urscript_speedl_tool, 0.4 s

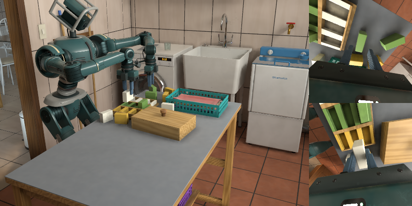R -148 546 1627, 0 100 0, 90 0 -45, 27. L -30 581 1895, 1 100 1, 29 -1 96, 42. Base. Camera 693, 0 35 94, 100 1 0

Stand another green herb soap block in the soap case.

speedl(in_tool([0.000, 0.000, 0.000, 0.00, 0.00, 0.00]), a=5) # right
rq_move(255) # right
speedl(in_tool([-0.001, 0.003, 0.015, 0.02, 0.01, 0.00]), a=5) # left
rq_move(157) # left
set_base([0.000, 0.000, 0.000])
